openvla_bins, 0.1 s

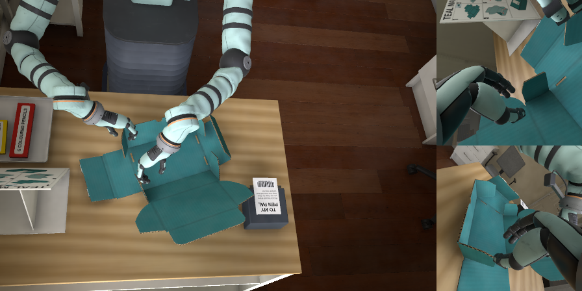R -273 -32 1191, 1 51 86, 100 8 -6, 30, tips 13 18 104, 18 60 105, 3 60 105. L -179 80 1147, 1 64 76, 86 -39 32, 30, tips 13 -18 104, 18 -61 105, 3 -61 106. Base. Camera 1221, 19 -41 -89

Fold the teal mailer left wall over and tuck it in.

127 129 128 129 123 115 95 128 128 128 128 128 128 128 128 128 119 135 128 128 134 128 97 128 128 128 128 128 128 128 128 128 128 128 128
